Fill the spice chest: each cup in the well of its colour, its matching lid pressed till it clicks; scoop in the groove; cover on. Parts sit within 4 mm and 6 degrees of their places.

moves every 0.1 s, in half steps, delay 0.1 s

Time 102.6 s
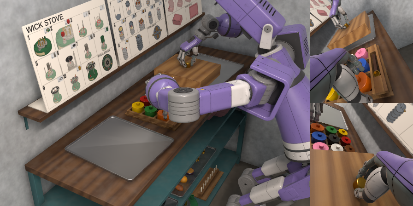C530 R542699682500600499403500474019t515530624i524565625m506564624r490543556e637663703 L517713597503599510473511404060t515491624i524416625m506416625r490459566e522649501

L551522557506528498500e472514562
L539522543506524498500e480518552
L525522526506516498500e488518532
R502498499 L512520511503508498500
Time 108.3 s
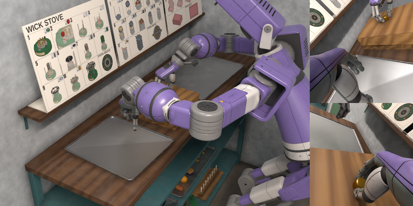C530 R511708627494600498406494467019t516530624i524565625m507564625r490543556e591674687 L480701556500600500529500404060t515491624i524416625m506416625r490459566e538651481

R489500498
R492502496502500499500
R496508498502500496500
R497510499501500494500
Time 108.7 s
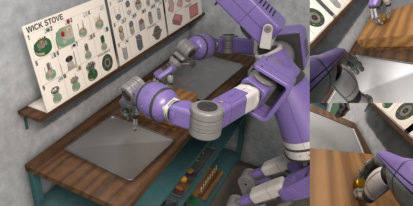C530 R509709626495600498406495467019t516530624i524564625m507564625r490543556e589674686 L480701556500600500529500404060t515491624i524416625m506416625r490459566e538651481

R500514500501500494500
R502514499502500496500
R502512499
hold
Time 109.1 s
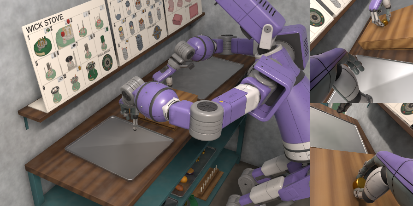C530 R509712626499600500406499467019t516530624i524565625m507564625r490543556e588675685 L480701556500600500529500404060t515491624i524416625m506416625r490459566e538651481

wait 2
R501500502t501517495i498490497m500493497
Rt499500500i500499500m500499500
Rt500499500i500501500m500501500
Rt500499500i500501500m500501500
